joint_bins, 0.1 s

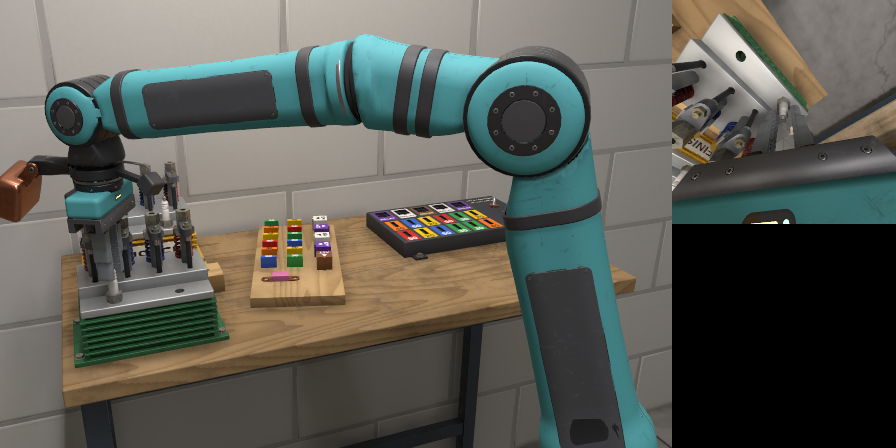R joints -42 10 88 0 82 -12, 583 462 139, 0 0 -100, -81 59 0, 20. Base. Camera -335 613 531, 82 -46 -35, -49 -87 0

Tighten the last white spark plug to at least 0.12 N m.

128 128 128 128 128 128 47 128 128 128
